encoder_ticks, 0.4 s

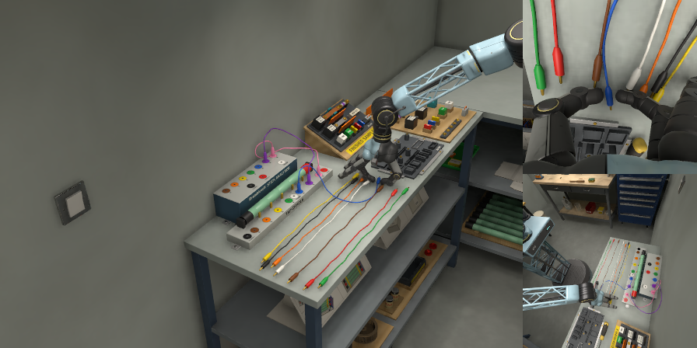R joints 63 74 59 97 103 -57 -157, 705 -282 5, 4 -1 -100, 100 7 4, 18, tips 0 -22 158, 30 125 157, 0 19 160, -30 125 157. Torso joints 605. Base. Camera 141 1331 1099, 46 -71 -52, -86 -51 -7
2763,2889,2724,3153,3215,1404,263,18,0,-22,158,30,125,157,0,19,160,-30,125,157,605,0,0,2048

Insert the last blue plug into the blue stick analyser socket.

2764,2887,2726,3154,3217,1402,262,8,0,-18,157,30,125,157,0,14,160,-30,124,157,605,0,0,2048
